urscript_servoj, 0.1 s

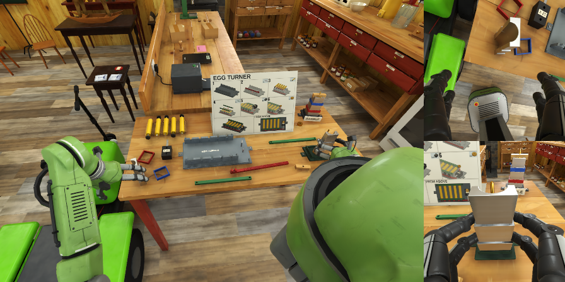R joints 83 20 5 76 81 -79 47, 350 -756 95, 84 -37 -40, -41 -91 -1, 48, tips 18 -32 146, 18 32 146, -18 32 146, -18 -32 146. L joints -12 2 54 66 140 138 -133, 562 37 136, 19 -25 -95, -16 -96 22, 126, tips 18 74 147, 18 -74 147, -18 -74 147, -18 74 147. Torso joints 736. Base. Camera 101 -44 733, 59 -34 -73, -50 -86 0
servoj([1.4462, 0.3472, 0.0852, 1.3273, 1.4158, -1.3870, 0.8186]) # right
rq_move(159) # right
set_thumb([0.018, -0.032, 0.146]) # right
set_index([0.018, 0.032, 0.146]) # right
set_middle([-0.018, 0.032, 0.146]) # right
set_ring([-0.018, -0.032, 0.146]) # right
servoj([-0.2171, 0.0396, 0.9426, 1.1594, 2.4386, 2.4121, -2.3192]) # left
rq_move(0) # left
set_thumb([0.018, 0.074, 0.147]) # left
set_index([0.018, -0.074, 0.147]) # left
set_middle([-0.018, -0.074, 0.147]) # left
set_ring([-0.018, 0.074, 0.147]) # left
set_torso([0.736])
set_base([0.000, 0.000, 0.0000])

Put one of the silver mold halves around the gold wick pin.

servoj([1.4284, 0.3652, 0.0702, 1.2960, 1.3993, -1.3446, 0.7852]) # right
rq_move(189) # right
set_thumb([0.018, -0.008, 0.138]) # right
set_index([0.018, -0.003, 0.133]) # right
set_middle([-0.018, -0.002, 0.133]) # right
set_ring([-0.018, 0.003, 0.133]) # right
servoj([-0.2162, 0.0376, 0.9439, 1.1605, 2.4381, 2.4131, -2.3207]) # left
set_base([0.000, 0.000, 0.0001])
